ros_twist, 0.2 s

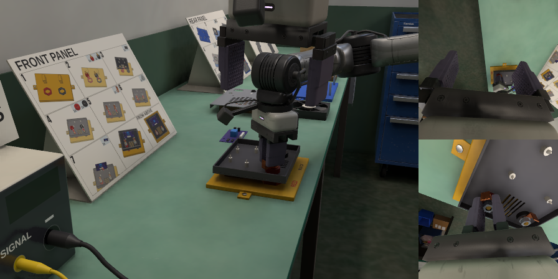R 513 -235 62, 0 1 -100, 43 -90 -1, 16. L 547 114 294, 1 -5 -100, 87 -49 4, 94. Camera 585 619 410, 6 -94 -34, -100 -7 0

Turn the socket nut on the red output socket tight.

right_twist: {linear: {x: 0.003, y: -0.006, z: -0.001}, angular: {x: 0.00, y: 0.03, z: -2.08}}
right_gripper: {position: 0.009}
left_twist: {linear: {x: 0.000, y: 0.000, z: 0.000}, angular: {x: 0.00, y: 0.00, z: 0.00}}
left_gripper: {position: 0.094}
